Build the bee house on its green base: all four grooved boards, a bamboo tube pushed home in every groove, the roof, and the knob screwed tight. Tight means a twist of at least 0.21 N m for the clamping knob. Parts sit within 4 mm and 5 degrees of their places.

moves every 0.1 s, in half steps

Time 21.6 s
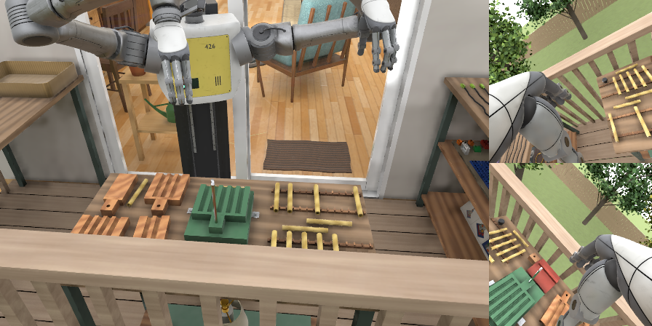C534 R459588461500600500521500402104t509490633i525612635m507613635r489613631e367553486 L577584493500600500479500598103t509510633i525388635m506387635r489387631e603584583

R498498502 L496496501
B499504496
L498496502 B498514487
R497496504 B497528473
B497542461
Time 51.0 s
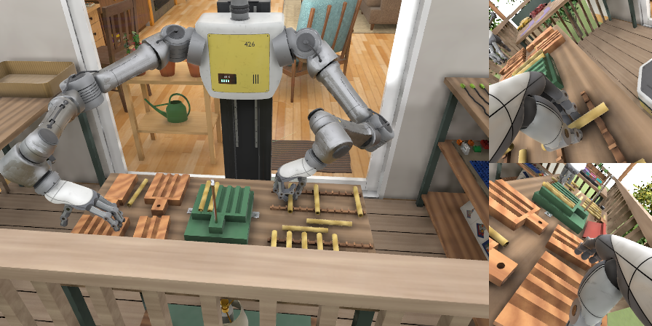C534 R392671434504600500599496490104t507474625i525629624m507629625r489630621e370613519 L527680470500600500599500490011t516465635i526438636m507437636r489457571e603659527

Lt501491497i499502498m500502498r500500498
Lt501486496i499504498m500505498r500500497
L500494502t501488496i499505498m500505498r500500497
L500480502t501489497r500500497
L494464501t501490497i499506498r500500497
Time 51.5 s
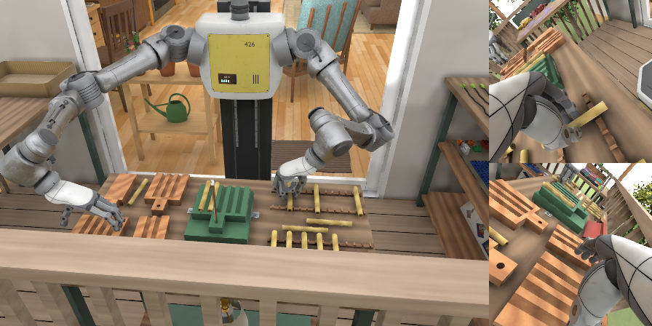C534 R392671434504600500599496490104t507474625i525629624m507629625r489630621e370613519 L527678470500600500599500490009t516463634i526437635m507437635r489457567e603659527

L465458496t501490497r500500497
L433456492500500502500
L408454491502500504500t501490497r500499497
L398452490503500506500e423498445
L392460489
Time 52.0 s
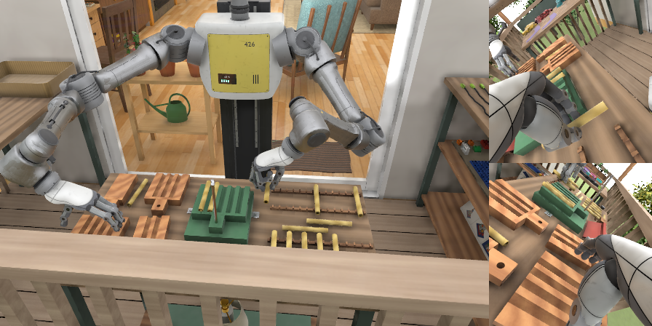C534 R392671434504600500599496490104t507474625i525629624m507629625r489630621e370613519 L507668467498600502599502490009t516463634i526437635m507437635r489456563e591656515

L390470489500500504500t501490497r500499498
L390480487501498506500
L392488489
L408496489499500506500t501490497r500498499
L432502488498500504500t501492498i499504499m500504498r500499499
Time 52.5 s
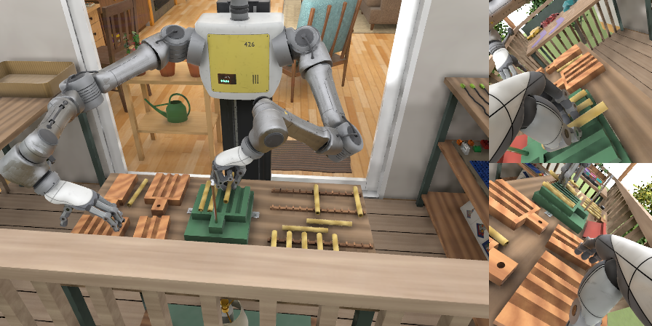C534 R392671434505600500599495490104t507474625i525629624m507629625r489630621e370613519 L480665464495600503599506490009t516463634i526437635m507437635r489454561e571654505

L464512484t500497499i500501499m500501499r499500500
L485518480t500501500i500499500m500499500r500501501
L500514484
Lt500501500i500499500m500499500
Li500499500m500499500
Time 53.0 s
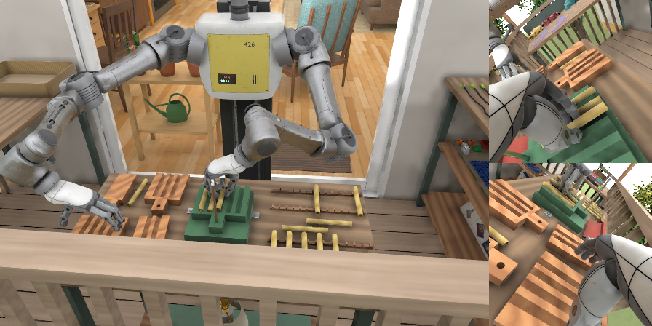C534 R392671434505600500599495490104t507474625i525629624m507629625r489630621e370613519 L477668460494600503599506490013t516465634i526436635m507435635r489455561e566654503

Lt500502500i500497500m500497500
hold
Li500497500m500497500r500501501
hold
Li500499500
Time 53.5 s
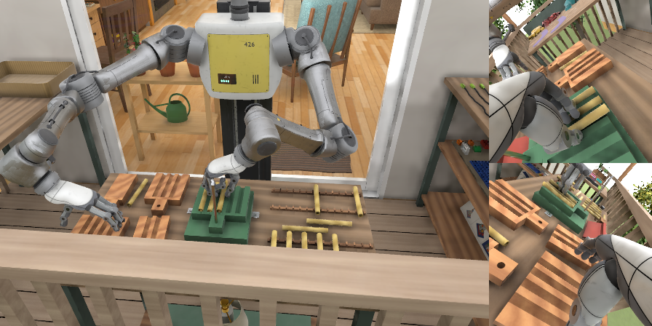C534 R392671434505600500599495490104t507474625i525629624m507629625r489630621e370613519 L477668460494600503599506490017t516466634i526432635m507432635r489456562e566654504

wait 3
Li500499500
hold
Lm500499500
hold
hold
L503494510t500497500i500502500m500502500r500501509
L504492516t501496500i500504500m500504500
L502496514497500494500t501496500
L501502508495502489500t501496500i500504500m500504500
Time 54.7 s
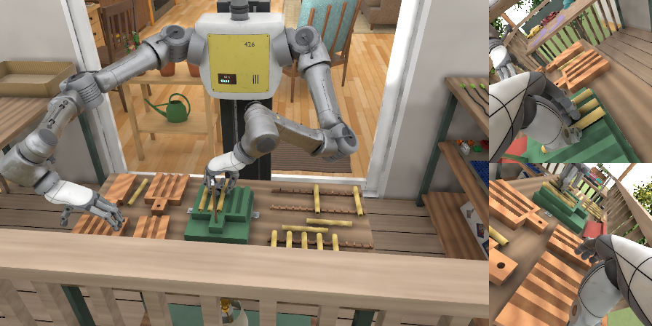C534 R392671434505600500599495490104t507474625i525629624m507629625r489630621e370613519 L477668462497600501599503490010t516463634i526436635m507436635r489457571e567654504

L500504504495502489500t500501500i500504500m500504500
L500504502i500502500m500504500
Li500498500m500505500
Lm500505500
Lm500505500
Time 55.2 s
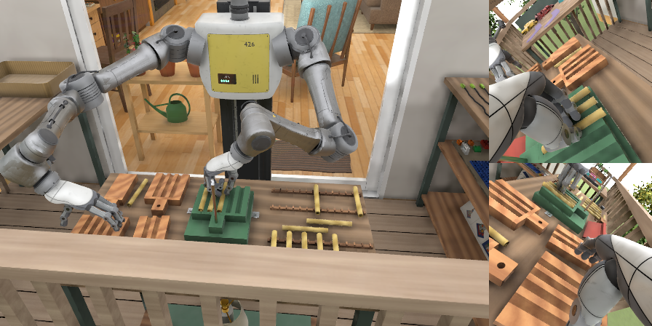C534 R392671434505600500599495490104t507474625i525629624m507629625r489630621e370613519 L477668462500600500599500489007t516463634i526437635m507442635r489457571e566653503

Lt500499500i500501500m500500499
L504498502t500496499i499503500m499501499r500500499
L504488502t500498499i499501500m500498499
L506476501t500499500i500499500m500496500r500500501
L521472504t499506501i500494501m500490501r500500501e506498499
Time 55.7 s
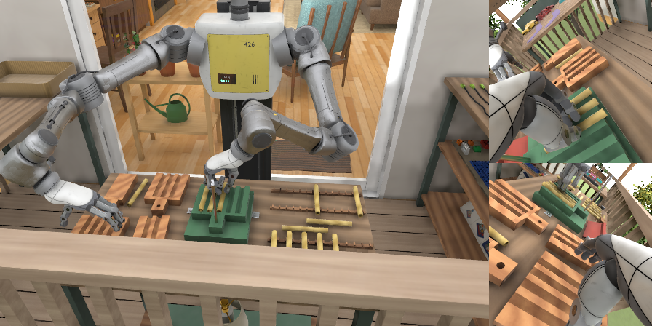C534 R392671434505600500599495490104t507474625i525629624m507629625r489630621e370613519 L478666462501600500599499489007t517461634i525437635m507439635r489457571e566652502

L541478505t499508501i501492500m500489501
L573490507i500494500
L600498510
L614506513
L616508512
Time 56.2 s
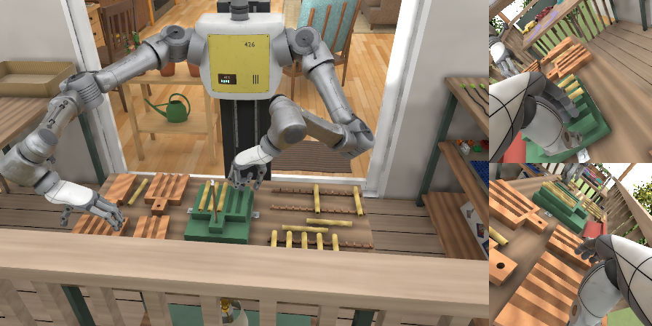C534 R392671434505600500599495490104t507474625i525629624m507629625r489630621e370613519 L500665464500600499599500489022t515469634i525430635m507430635r489457571e581653508

L618512512502500500500
L616516510e575510552
L616518510
L616520512
L616520512
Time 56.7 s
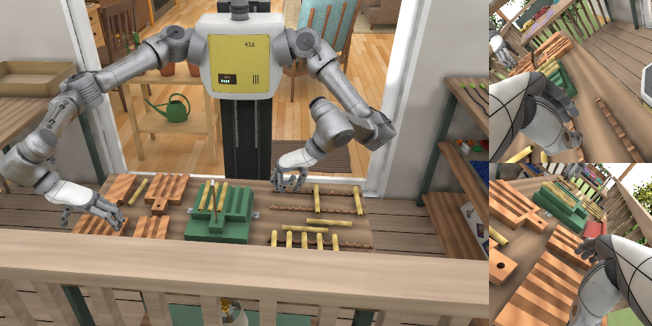C534 R392671434505600500599495490104t507474625i525629624m507629625r489630621e370613519 L529670467500600500599500489022t515469634i525430635m507430635r489457571e601654521

L612520511
L594514509
L567510508
L537504504
L512500503
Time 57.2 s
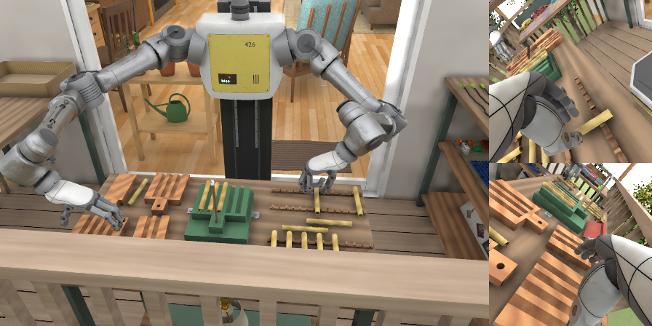C534 R392671434504600500599496490104t507474625i525629624m507629625r489630621e370613519 L547674468500600500599500489022t515469634i525430635m507430635r489457571e613652532

hold
hold
hold
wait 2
L498496502
hold
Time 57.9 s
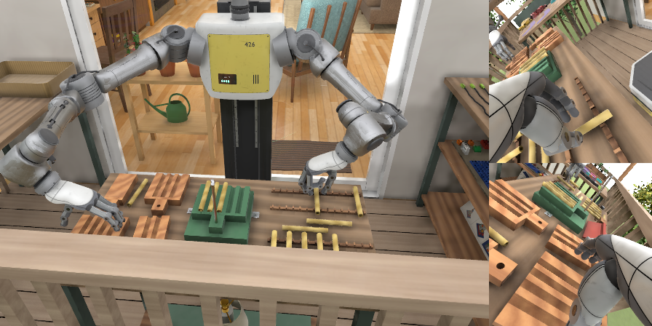C534 R392671434504600500599496490104t507474625i525629624m507629625r489630621e370613519 L547674468500600500599500489022t515469634i525430635m507430635r489457571e613652532

hold
hold
L500510500
L500524500t500498500i500501500m500502500
L500530500t501494500i500505500m500505500e487524508
L500524502m500505500
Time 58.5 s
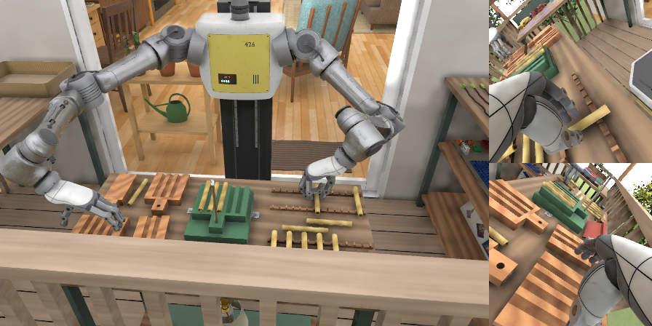C534 R392671434504600500599496490104t507474625i525629624m507629625r489630621e370613519 L547679468500600500599500489016t516465634i525433635m507433636r489457571e612654533

L500514502t501495500i500505500m500505500
L500506502t501496500i500505500m500506500
Lt500501500i500505500m500505500
Lt500498499i500501499m500501499
Lt501493498i499502499m500502498r500500499
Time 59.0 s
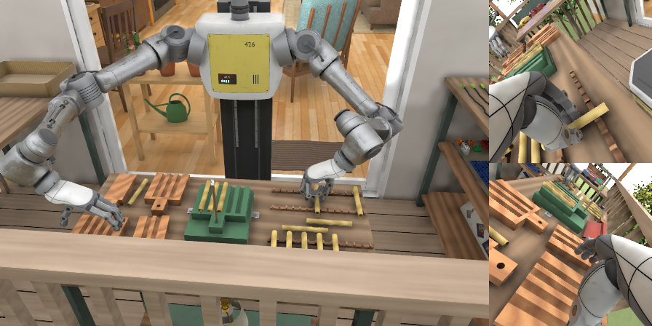C534 R392671434504600500599496490104t507474625i525629624m507629625r489630621e370613519 L547680468500600500599500489011t516465635i526437635m507437636r489457571e612656533

Lt501487496i499502499m500503498r500500497
L500494502t501487496i499504499m499505498
L500480502t501488497i499506498r500500497
L496466502t501489497r500500497
L484466502t501490497r500500497
